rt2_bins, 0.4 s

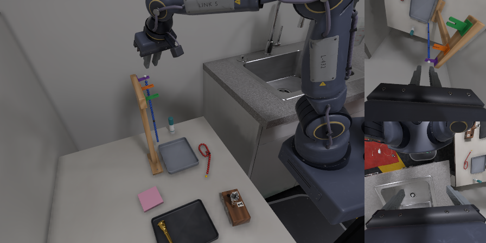R 308 26 538, 0 0 -100, 0 100 0, 110. L 355 625 442, 49 22 -84, -37 93 2, 20. Camera -294 658 717, 76 -14 -64, -23 -97 -7

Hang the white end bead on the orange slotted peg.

0 128 128 128 128 128 128 0 133 141 118 130 122 131 209
